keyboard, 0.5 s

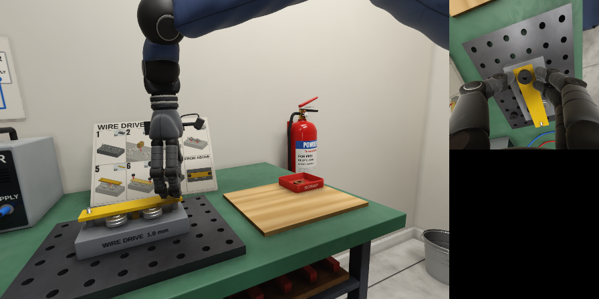R -132 166 484, 0 100 -1, 2 -1 -100, 37, tips 0 -30 177, 15 29 178, -15 29 178. Base. Camera 266, -1 18 98, 100 6 0

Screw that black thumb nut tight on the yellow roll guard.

> a1 s1 q54
